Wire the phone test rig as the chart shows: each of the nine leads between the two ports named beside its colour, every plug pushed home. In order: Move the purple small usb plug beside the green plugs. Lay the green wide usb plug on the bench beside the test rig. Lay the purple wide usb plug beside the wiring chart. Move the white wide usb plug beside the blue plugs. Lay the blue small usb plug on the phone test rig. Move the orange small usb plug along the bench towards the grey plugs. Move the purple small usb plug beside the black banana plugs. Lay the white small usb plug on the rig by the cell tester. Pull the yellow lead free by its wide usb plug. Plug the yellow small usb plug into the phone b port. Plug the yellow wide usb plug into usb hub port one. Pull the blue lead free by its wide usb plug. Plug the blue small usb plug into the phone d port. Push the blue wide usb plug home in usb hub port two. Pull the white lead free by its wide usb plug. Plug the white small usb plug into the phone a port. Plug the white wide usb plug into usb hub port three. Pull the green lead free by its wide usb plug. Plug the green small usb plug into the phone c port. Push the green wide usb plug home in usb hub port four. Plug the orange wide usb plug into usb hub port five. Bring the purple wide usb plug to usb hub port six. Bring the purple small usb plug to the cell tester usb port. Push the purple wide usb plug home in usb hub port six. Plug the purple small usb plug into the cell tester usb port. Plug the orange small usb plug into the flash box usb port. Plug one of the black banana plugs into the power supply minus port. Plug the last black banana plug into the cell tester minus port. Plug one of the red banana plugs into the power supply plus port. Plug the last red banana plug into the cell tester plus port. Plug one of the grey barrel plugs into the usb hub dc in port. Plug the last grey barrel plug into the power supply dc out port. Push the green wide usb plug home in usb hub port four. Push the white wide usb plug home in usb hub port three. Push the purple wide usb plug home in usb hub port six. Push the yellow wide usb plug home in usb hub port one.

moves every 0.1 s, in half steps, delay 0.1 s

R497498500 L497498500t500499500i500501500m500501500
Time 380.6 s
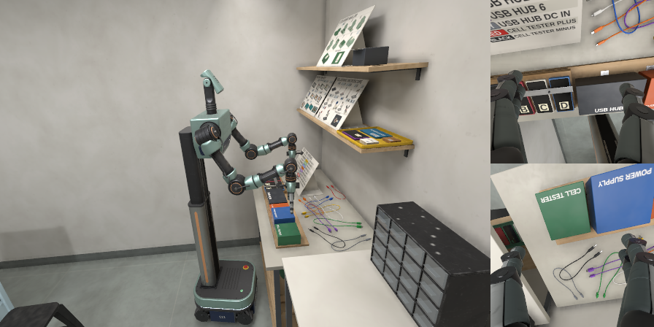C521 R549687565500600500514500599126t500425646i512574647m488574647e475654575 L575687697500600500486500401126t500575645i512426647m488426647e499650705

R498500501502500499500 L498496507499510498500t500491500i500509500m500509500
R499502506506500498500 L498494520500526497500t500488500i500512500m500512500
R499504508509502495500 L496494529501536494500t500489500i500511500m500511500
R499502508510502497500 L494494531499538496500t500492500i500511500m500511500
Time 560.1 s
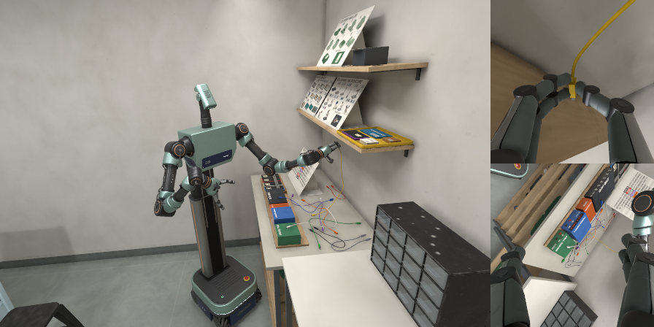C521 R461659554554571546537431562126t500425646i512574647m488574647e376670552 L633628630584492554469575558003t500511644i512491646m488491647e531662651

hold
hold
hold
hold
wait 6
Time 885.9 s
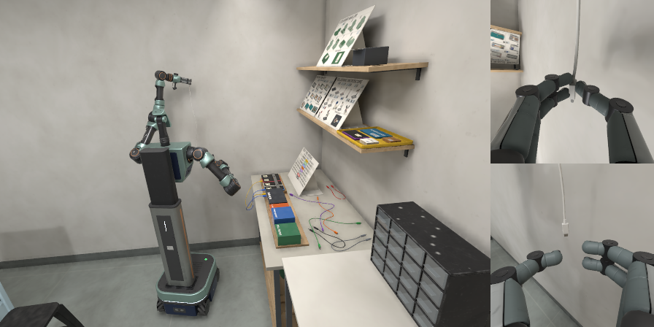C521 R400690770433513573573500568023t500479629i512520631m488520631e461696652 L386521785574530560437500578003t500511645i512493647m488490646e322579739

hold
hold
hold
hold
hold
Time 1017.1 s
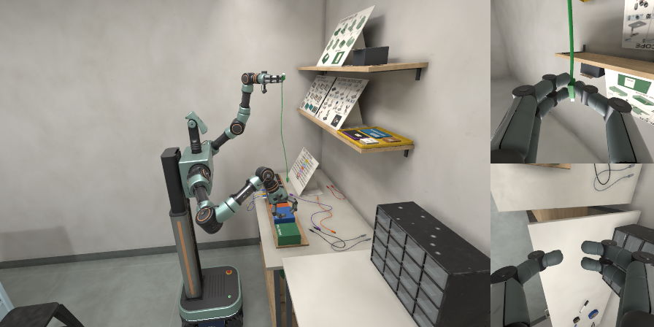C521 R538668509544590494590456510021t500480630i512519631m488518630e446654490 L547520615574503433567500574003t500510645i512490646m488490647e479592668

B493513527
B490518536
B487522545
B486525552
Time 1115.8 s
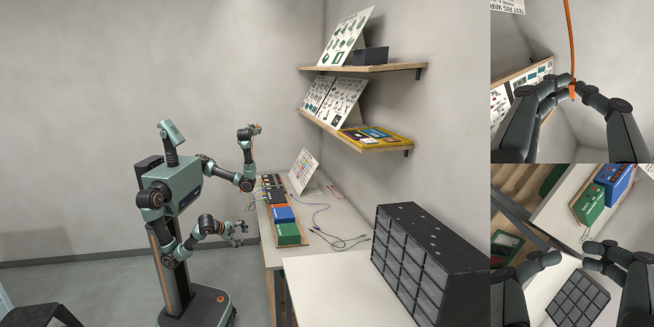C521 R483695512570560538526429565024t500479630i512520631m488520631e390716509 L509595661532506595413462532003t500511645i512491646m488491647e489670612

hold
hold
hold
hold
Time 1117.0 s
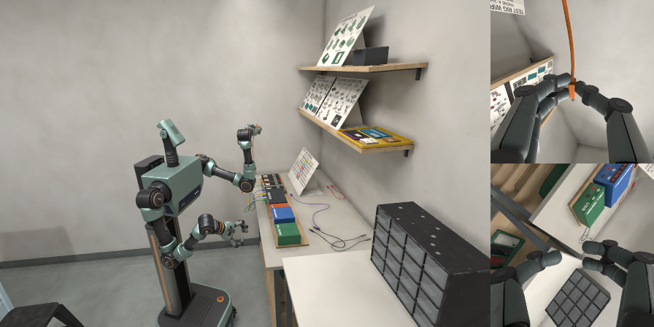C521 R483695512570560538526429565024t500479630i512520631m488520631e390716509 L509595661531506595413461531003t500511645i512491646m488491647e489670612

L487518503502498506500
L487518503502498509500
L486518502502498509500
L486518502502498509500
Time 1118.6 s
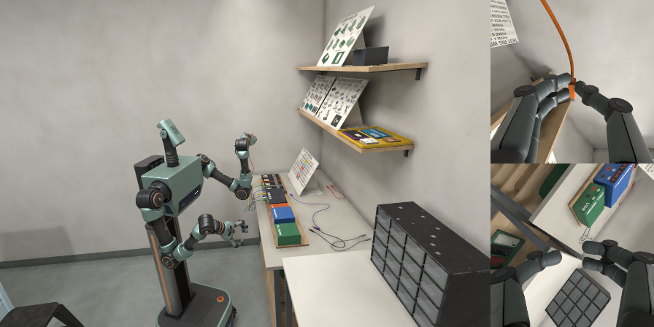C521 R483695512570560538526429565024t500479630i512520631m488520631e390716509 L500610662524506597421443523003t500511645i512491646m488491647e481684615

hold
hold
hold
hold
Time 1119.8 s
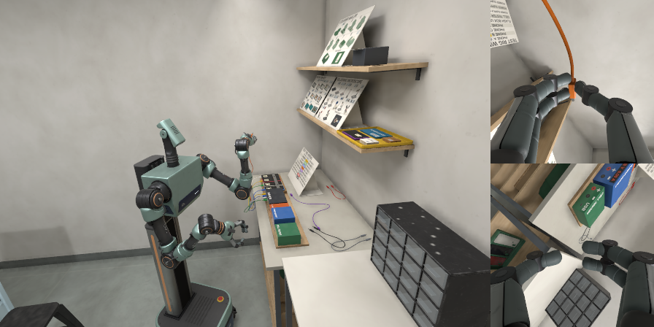C521 R483695512570560538526429565024t500479630i512520631m488520631e390716509 L500610662524506597421443523003t500511645i512491646m488491647e481684615

L497504500501500502500
L499512498501500504500
L499520498501500507500
L499526498502500509500
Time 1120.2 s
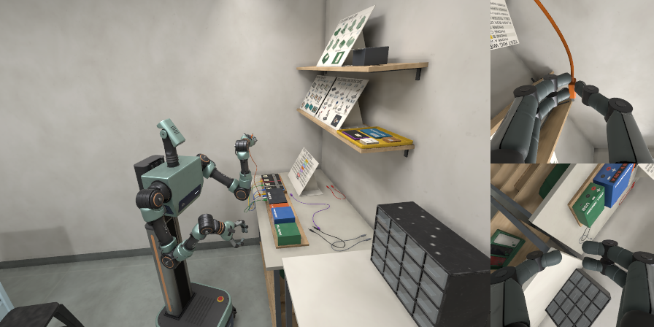C521 R483695512570560538526429565024t500479630i512520631m488520631e390716509 L500612662524506597422442523003t500511645i512491646m488491647e480686616

L500534497503500513500
L502542499504498515500
L502550499503498516500
L502556499503500519500
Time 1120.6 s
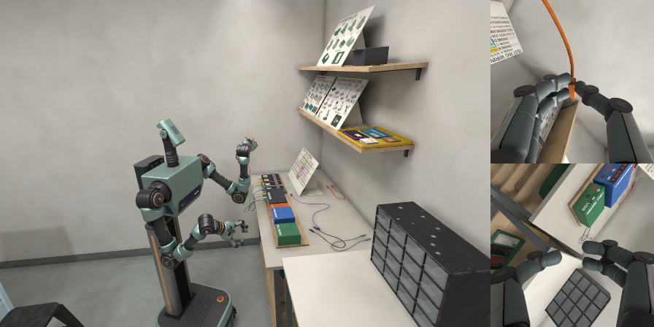C521 R483695512570560538526429565024t500479630i512520631m488520631e390716509 L501620661522506597428434521003t500511645i512491646m488491647e475692618

L502564496505500522500
L502572496505500525500
L505580496505500527500
L505586496504502530500
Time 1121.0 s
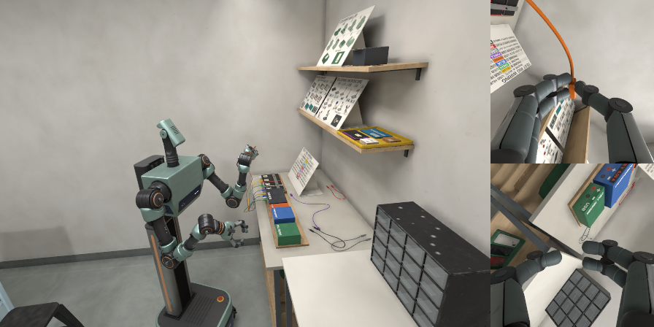C521 R483695512570560538526429565024t500479630i512520631m488520631e390716509 L502635661521507597440422518003t500511645i512491646m488491647e465702621

L506594498504502533500
L505600496503502534500
L505604496504502536500
L505604496502502537500t500486493i500511495
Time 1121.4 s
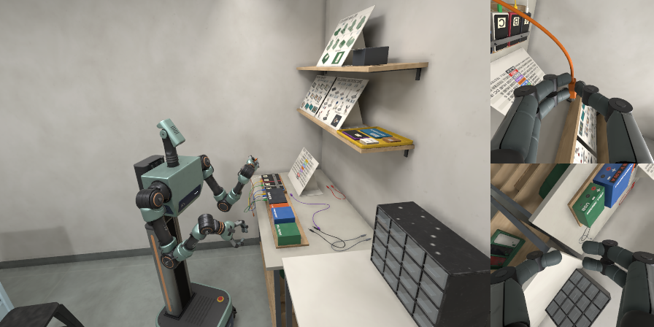C521 R483695512570560538526429565024t500479630i512520631m488520631e390716509 L504655660521508597461409516003t500511645i512491646m488491647e449711627

L505604496502502537500t500487494
L506606495501502536500
L506604492501502536500
L508602491501502536500i500510496
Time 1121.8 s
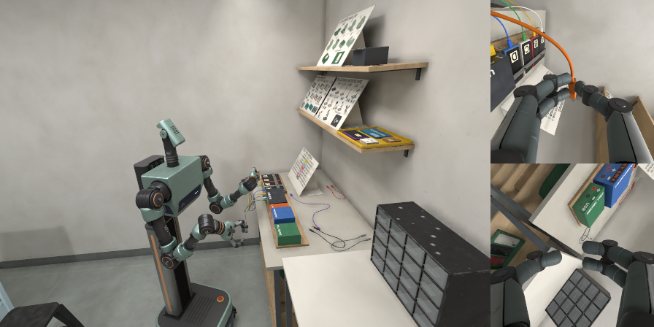C521 R483695512570560538526429565024t500479630i512520631m488520631e390716509 L505678659520511597486402514003t500511645i512491646m488491647e436716629

L508596491501502533500t500486493i500511495
L507596489500502528500t500487494i500510496
L501594492498502517500
L493586498t500486493i500511495
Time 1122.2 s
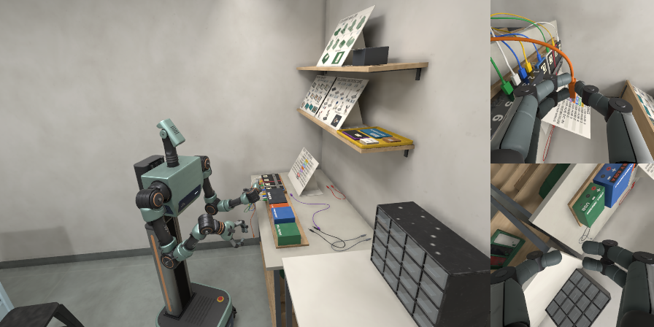C521 R483695512570560538526429565024t500479630i512520631m488520631e390716509 L507699657518514597508401513003t500510645i512491646m488491647e428717628

L490580501t500487494i500511496
L490574501
L492570499500500500500
L493562501
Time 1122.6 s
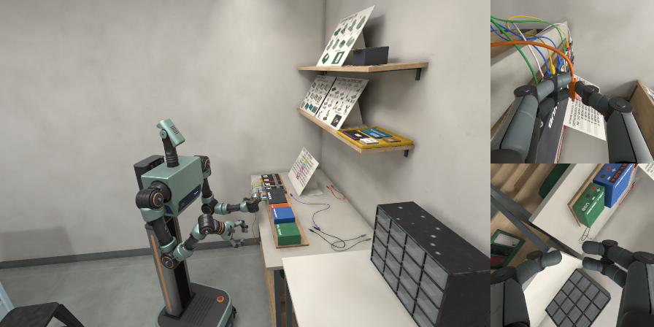C521 R483695512570560538526429565024t500479630i512520631m488520631e390716509 L505716657518515597509401513003t500510645i512491647m488491647e422718629

L497550500
L503538500
L507526499
L508522501
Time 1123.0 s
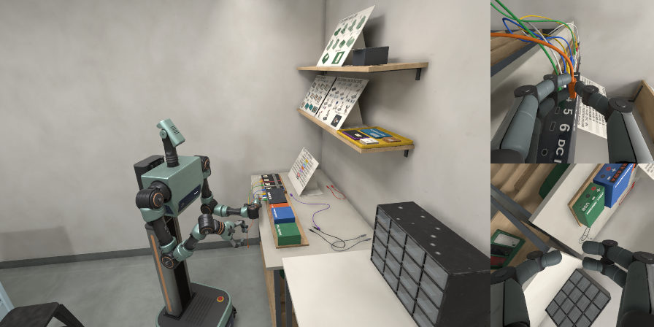C521 R483695512570560538526429565024t500479630i512520631m488520631e390716509 L506726657518515597509401513003t500510645i512491647m488491647e421718628

L507516502
L506512501
L503508500
L502506499
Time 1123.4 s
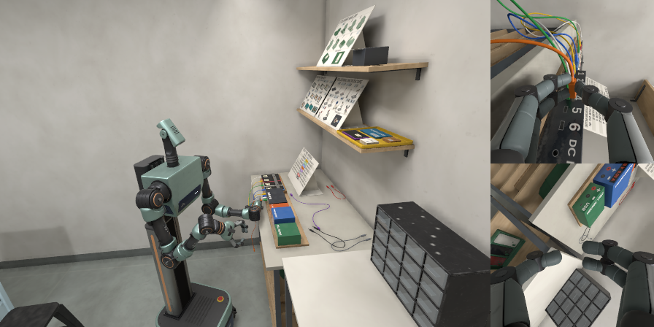C521 R483695512570560538526429565024t500479630i512520631m488520631e390716509 L507730657518515597509401513003t500510645i512491647m488491647e422718628

hold
L498500501
hold
L498498501
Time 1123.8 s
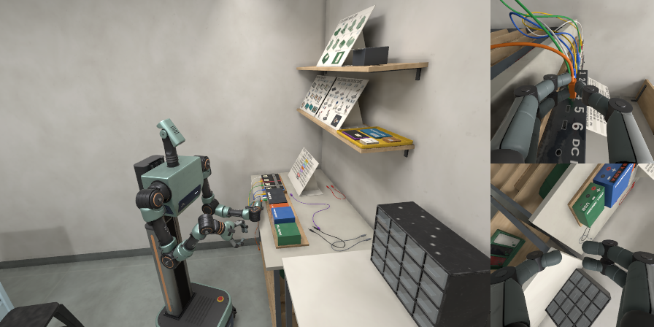C521 R483695512570560538526429565024t500479630i512520631m488520631e390716509 L508731657518515597509401513003t500510645i512491647m488491647e423718628

hold
hold
hold
L500498500
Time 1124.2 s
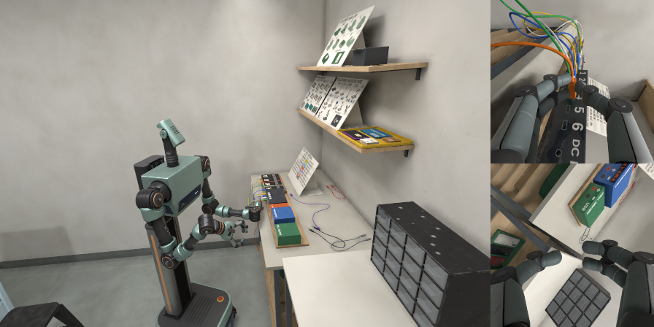C521 R483695512570560538526429565024t500479630i512520631m488520631e390716509 L508731657518515597509401513003t500510645i512491647m488491647e423718628

hold
hold
hold
hold
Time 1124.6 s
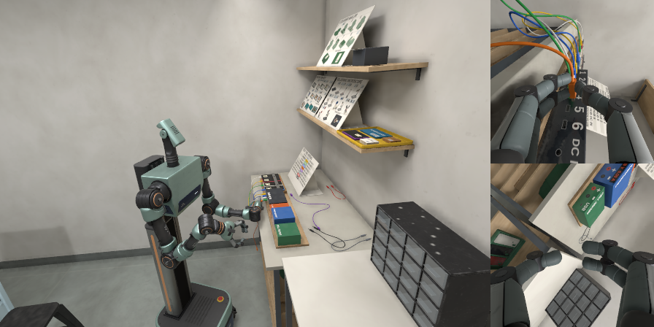C521 R483695512570560538526429565024t500479630i512520631m488520631e390716509 L508731657518515597509401513003t500510645i512491647m488491647e423718628

hold
hold
hold
hold
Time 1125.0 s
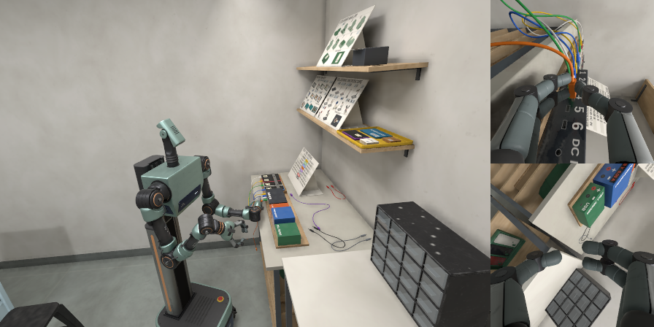C521 R483695512570560538526429565024t500479630i512520631m488520631e390716509 L508731657518515597509401513003t500510645i512491647m488491647e423718628

hold
hold
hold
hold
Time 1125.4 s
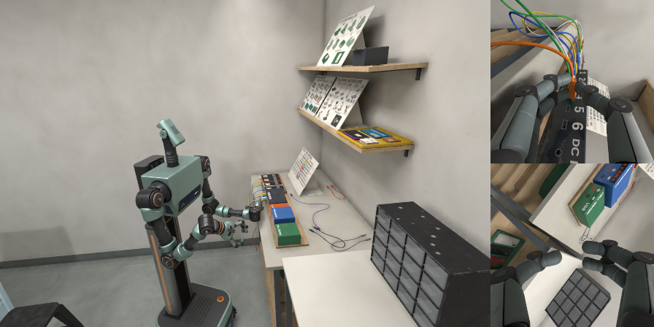C521 R483695512570560538526429565024t500479630i512520631m488520631e390716509 L508731657518515597509401513003t500510645i512491647m488491647e423718628

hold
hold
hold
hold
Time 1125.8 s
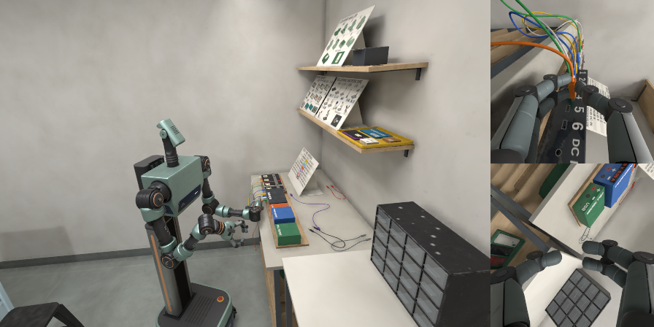C521 R483695512570560538526429565024t500479630i512520631m488520631e390716509 L508731657518515597509401513003t500510645i512491647m488491647e423718628

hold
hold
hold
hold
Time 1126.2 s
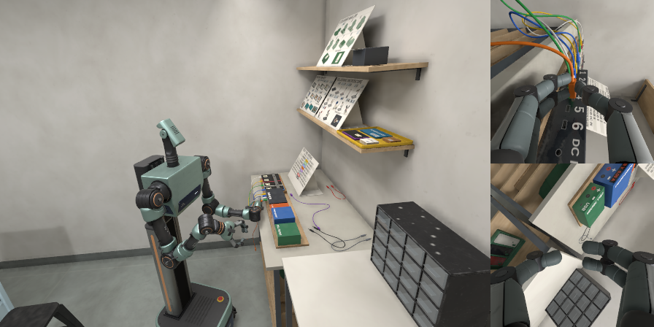C521 R483695512570560538526429565024t500479630i512520631m488520631e390716509 L508731657518515597509401513003t500510645i512491647m488491647e423718628

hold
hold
L510502502498500504500
L522506505498500507500
L528508505498500510500
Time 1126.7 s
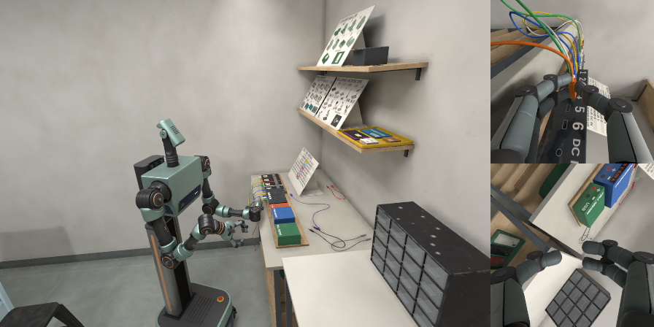C521 R483695512570560538526429565024t500479630i512520631m488520631e390716509 L509731657518516597510402514003t500510645i512491647m488491647e424718628

L527510504496500508500
L517506502497500505500
hold
hold
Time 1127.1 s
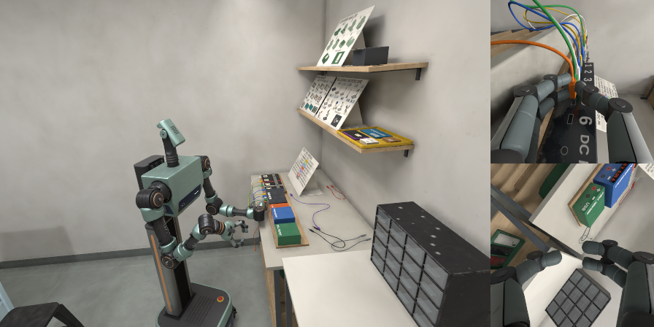C521 R483695512570560538526429565024t500479630i512520631m488520631e390716509 L514734658517518597516402516003t500510645i512491647m488491647e430717629

hold
hold
hold
hold
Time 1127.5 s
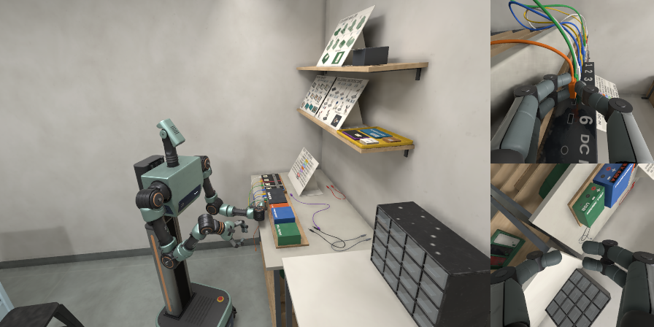C521 R483695512570560538526429565024t500479630i512520631m488520631e390716509 L514733658517519597516403516003t500510645i512491647m488491647e430717629

hold
hold
hold
hold
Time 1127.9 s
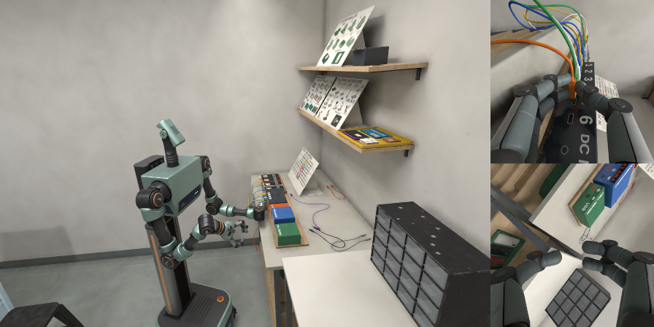C521 R483695512570560538526429565024t500479630i512520631m488520631e390716509 L514733658517519597516403516003t500510645i512491647m488491647e430717629

hold
L500498500
L503498500
L507496499
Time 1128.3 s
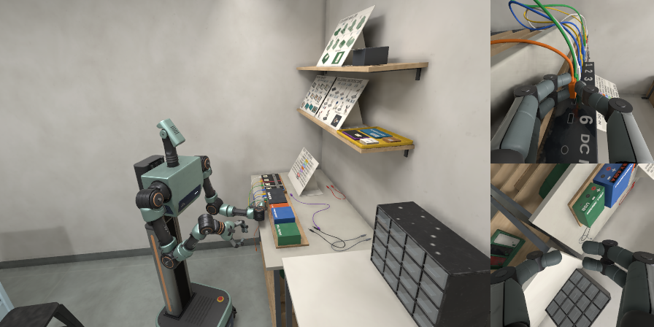C521 R483695512570560538526429565024t500479630i512520631m488520631e390716509 L514733658517519597516403516003t500510645i512491647m488491647e430717629

L510496499
L510498499497500500500
L508498501496502501500t500486494i500511495m500512495
L511498501503502500500t500484492i500513494m500513494
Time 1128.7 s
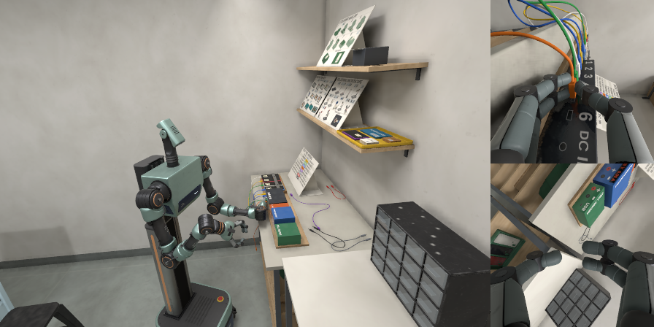C521 R483695512570560538526429565024t500479630i512520631m488520631e390716509 L516733657516520597516403517003t500510645i512491647m488490647e432716628

L511500501510502499500t500483491i500514493m500515493
L507500499506500498500t500482491i500515493
L504498499497502500500
L503498500494502499500
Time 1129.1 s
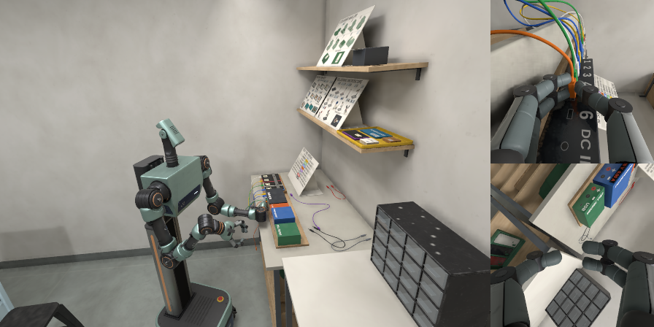C521 R483695511570560538526428565024t500479630i512520631m488520631e390716509 L516733657516516597516402514002t500510645i512491646m488491647e433716628

hold
hold
hold
hold
